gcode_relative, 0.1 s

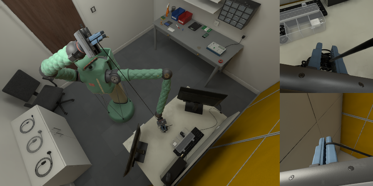R 460 485 1482, 15 84 53, 49 40 -77, 2. L 516 801 149, 70 37 -61, 30 -93 -21, 20. Camera 869 700 1815, -45 -13 -89, -8 99 -10

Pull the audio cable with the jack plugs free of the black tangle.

T1 G91 G1 X-0.4 Y-0.6 Z2.8 A0.0 B0.0 C0.0 S0.0
T2 G91 G1 X0.0 Y0.0 Z0.0 A0.0 B0.0 C0.0 S19.6
